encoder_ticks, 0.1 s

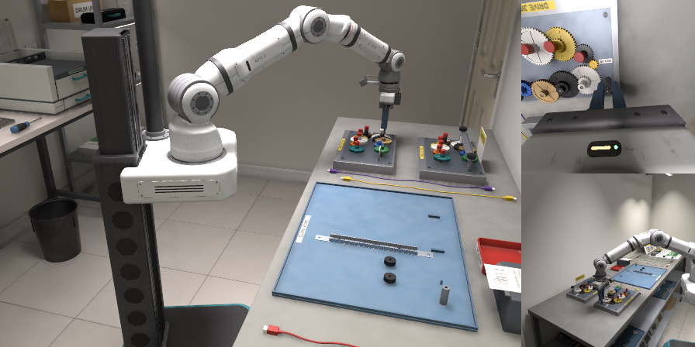R joints -27 61 57 0 63 46, 694 324 73, 0 0 -100, 33 94 0, 13. Torso joints 552. Base. Camera 174 -1234 615, 5 91 -42, 100 -5 0
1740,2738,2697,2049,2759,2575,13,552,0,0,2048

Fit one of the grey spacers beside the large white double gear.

1740,2739,2697,2049,2759,2576,27,552,0,0,2048
